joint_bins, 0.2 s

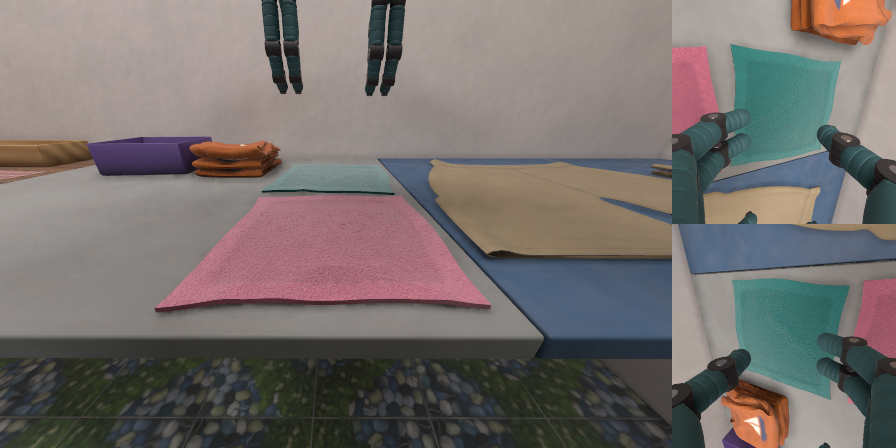R joints 123 50 -71 92 79 -88 -112, 615 -62 192, 43 1 -90, -90 -1 -43, 55, tips 0 -37 145, 12 35 146, -12 35 146. L joints 125 52 -73 94 -100 88 71, 608 70 194, 43 1 -90, 90 2 43, 55, tips 0 37 146, 12 -36 147, -12 -36 147. Torso joints 378. Base. Head 0 26. Camera 186 0 133, 90 0 -43, 0 -100 0

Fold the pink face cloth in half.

127 131 129 136 131 125 133 97 128 133 128 128 123 128 128 123 128 127 131 129 136 131 130 133 96 128 123 128 128 133 128 128 133 128 128 128 128 128 128 128
